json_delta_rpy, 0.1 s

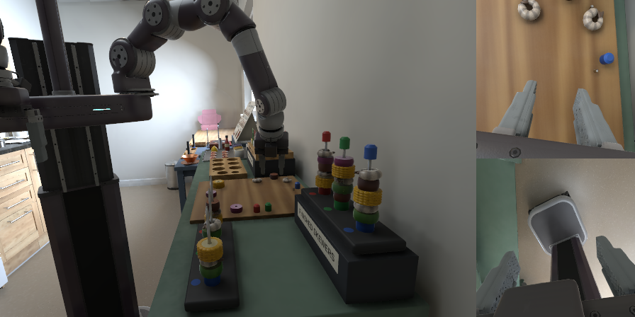R 309 -113 231, 0 0 -100, -26 -97 0, 94. L 346 493 100, -29 27 -92, 70 71 -1, 45. Base. Camera 921 -23 317, -81 55 -23, 57 82 -4

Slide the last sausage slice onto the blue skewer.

{"left": {"position": {"x": -16.5, "y": 16.7, "z": -3.7}, "rotation": {"roll": 0.0, "pitch": 0.2, "yaw": 4.3}}}
